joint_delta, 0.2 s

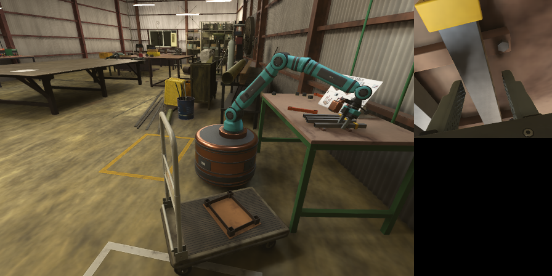R joints 40 33 77 -13 85 143, 677 -573 746, -34 0 -94, 0 -100 0, 47. Base. Camera -163 -1858 1214, -1 91 -40, 100 1 1

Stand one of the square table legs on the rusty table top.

R500500499500501500500 B500500500
